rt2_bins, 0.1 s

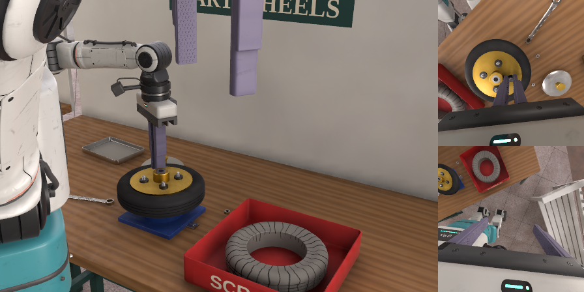R 280 -277 492, 0 0 -100, 0 -100 0, 128. L 406 274 118, 0 0 -100, -5 100 0, 12. Base. Camera 53 -747 620, 41 82 -39, 90 -44 1

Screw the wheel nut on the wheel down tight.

0 128 128 128 128 128 128 0 128 128 128 127 129 119 201 128 128 128
